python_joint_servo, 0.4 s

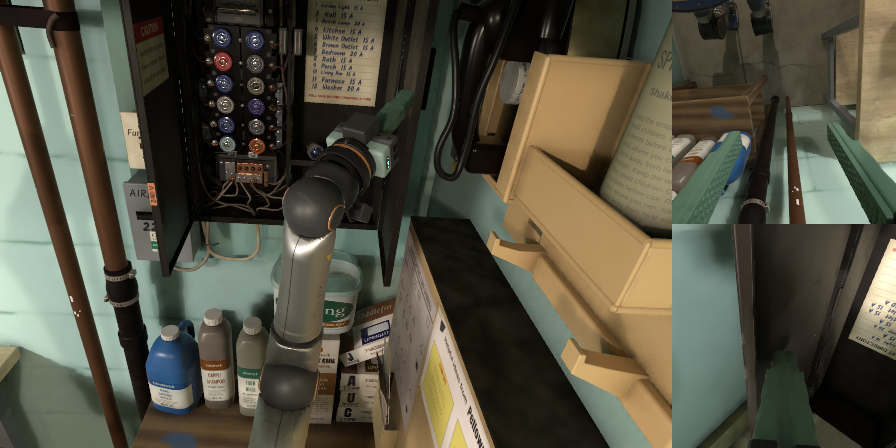R joints 117 8 1 67 -26 -69 -6, 476 -413 1675, 76 -53 38, 57 82 0, 0. L joints 164 17 -146 58 -25 115 -160, 382 232 1335, 0 0 -100, 0 100 0, 80. Torso joints 329. Camera -123 -291 1811, 87 -6 -49, -3 -100 7
right.servo_j([2.033, 0.138, 0.010, 1.174, -0.450, -1.208, -0.099])
right.gripper.move(0.000)
left.servo_j([2.868, 0.298, -2.547, 1.019, -0.440, 2.010, -2.801])
left.gripper.move(0.080)
torso.move(0.329)

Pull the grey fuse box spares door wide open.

right.servo_j([2.031, 0.094, -0.013, 1.225, -0.478, -1.269, -0.086])
right.gripper.move(0.040)
left.servo_j([2.868, 0.299, -2.547, 1.019, -0.440, 2.010, -2.801])
